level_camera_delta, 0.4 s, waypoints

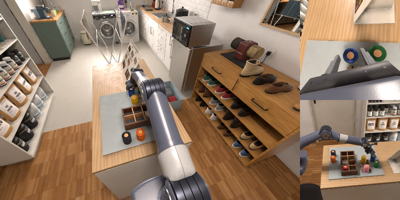R -150 650 805, -32 84 44, 80 -1 59, 66. Base. Camera 749, 0 70 71, 100 0 0

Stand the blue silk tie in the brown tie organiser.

R499521500500500500500 B500500500
